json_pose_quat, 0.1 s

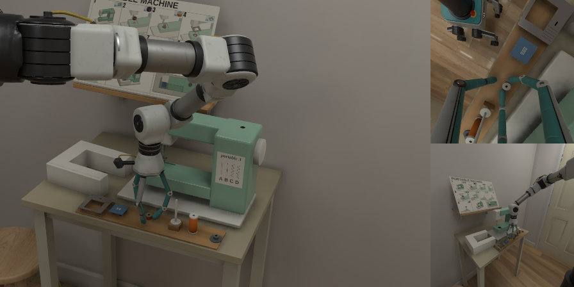R 365 -370 821, -5 2 -100, 93 -37 -5, 30, tips 0 -21 200, 18 11 199, -18 11 199. Base. Camera -945 -427 1757, 88 -8 -47, -6 -100 6
{"arm": {"position": [0.365, -0.370, 0.821], "rotation": [0.021, -0.828, -0.560, 0.016], "gripper": 0.030, "thumb": [0.000, -0.021, 0.200], "index": [0.018, 0.011, 0.199], "middle": [-0.018, 0.011, 0.199]}, "base": [0.000, 0.000, 0.000]}

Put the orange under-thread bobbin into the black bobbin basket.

{"arm": {"position": [0.365, -0.370, 0.827], "gripper": 0.029, "index": [0.018, 0.011, 0.200], "middle": [-0.018, 0.010, 0.199]}}
